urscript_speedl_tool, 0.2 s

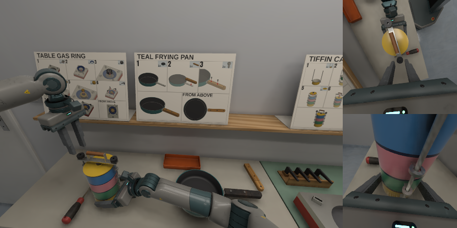R -297 637 419, -84 50 23, 27 0 96, 115. L -365 378 429, 0 100 0, -29 0 -96, 35. Base. Head 5 28. Camera 663, 0 47 88, 100 0 0

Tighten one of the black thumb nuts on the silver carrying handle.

speedl(in_tool([0.000, 0.000, 0.000, 0.00, 0.00, 0.00]), a=5) # right
rq_move(47) # right
speedl(in_tool([0.001, 0.003, 0.000, -0.02, -0.01, -1.99]), a=5) # left
rq_move(185) # left
set_base([0.000, 0.000, 0.00])
set_head([0.00, 0.00])
